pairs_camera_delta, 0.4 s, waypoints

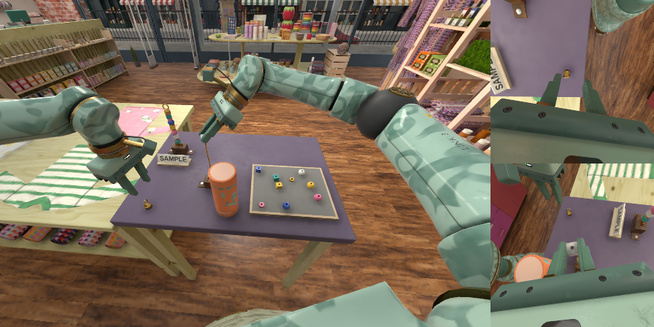R -117 -80 476, -67 67 31, -36 -66 66, 19. L -289 57 453, 0 72 69, -28 67 -69, 38. Base. Camera 1472, 0 -71 -70

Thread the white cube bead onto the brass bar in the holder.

R: position x=-1 y=+19 z=+20 rotation rx=-0.1 ry=+0.0 rz=+0.0 grip=-5 | L: position x=+1 y=+0 z=+0 | base forward=+0 left=+0 turn_left=+0.0
